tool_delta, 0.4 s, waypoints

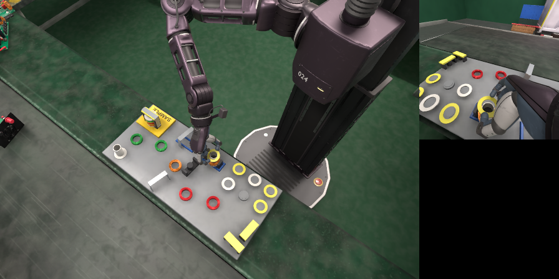R 11 796 380, 52 83 -19, -60 19 -78, 22, tips 13 15 91, 14 62 92, 5 38 53, -8 34 48, -18 34 44. Base. Camera 1617, 0 87 48, 100 0 0

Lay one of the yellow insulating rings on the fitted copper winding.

R497496502500500500485t500507498i501492497m500500500r500500500l501500501 B500500500
